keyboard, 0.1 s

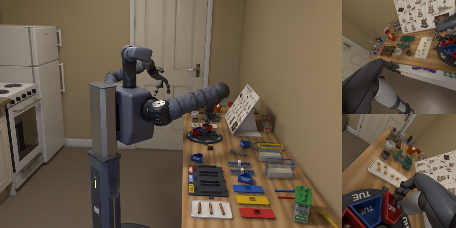R 256 684 2006, 3 99 16, 20 -16 97, 0, tips 15 40 124, 24 53 125, 6 52 125, -10 43 56, -22 42 51. L -45 490 2056, 0 100 0, -72 0 -69, 96, tips 15 12 123, 23 -106 124, 6 -106 125, -10 -40 66, -21 -39 60. Base. Camera 744, 1 29 96, 100 -3 0

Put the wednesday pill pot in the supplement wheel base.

R> f3 s1
